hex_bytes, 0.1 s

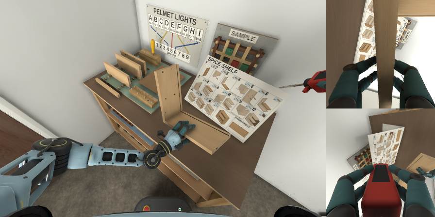R 400 198 235, 0 77 64, -64 49 -59, 29, tips 19 -22 129, 19 24 130, -19 26 130, -19 -24 130. L 120 521 298, 77 4 64, -19 -94 28, 10, tips 20 14 130, 19 -12 130, -19 -11 129, -19 15 131. Base. Head 0 52. Camera 665, 0 79 61, 100 0 0

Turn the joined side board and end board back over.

800800800800800800DEC8008008008008008008008008008008008007DB7E97F580C7C6699FFF8008008008008008008008008008008027EC800800800800800
